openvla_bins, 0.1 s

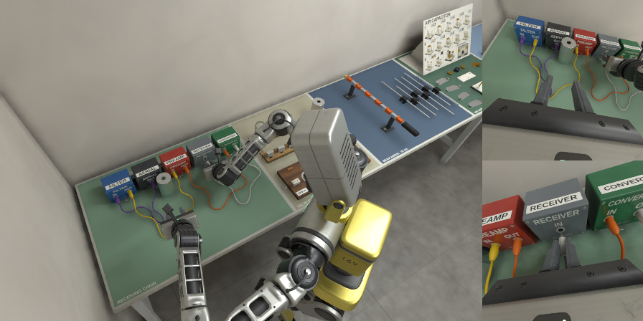R -140 17 1397, -41 -21 89, 87 -38 31, 13. L -228 183 1099, -35 -23 91, 91 -33 27, 37. Base. Camera 1156, 1 -61 -79

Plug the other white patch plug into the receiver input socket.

127 126 129 128 128 128 0 128 128 128 128 128 128 87 128 128 128
